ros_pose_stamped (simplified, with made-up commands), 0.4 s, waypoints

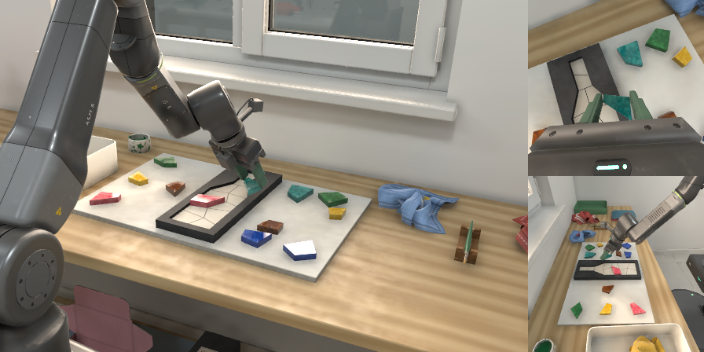R 703 -3 79, 51 -13 -85, -24 -97 1, 48. Base. Camera -330 -565 605, 81 42 -41, 47 -88 3
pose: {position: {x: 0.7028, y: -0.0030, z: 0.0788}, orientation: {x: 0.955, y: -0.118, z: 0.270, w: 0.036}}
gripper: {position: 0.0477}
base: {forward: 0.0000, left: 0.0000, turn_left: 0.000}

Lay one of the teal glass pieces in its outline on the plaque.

pose: {position: {x: 0.7131, y: 0.0294, z: 0.0789}, orientation: {x: 0.894, y: -0.355, z: 0.254, w: 0.101}}
gripper: {position: 0.0377}
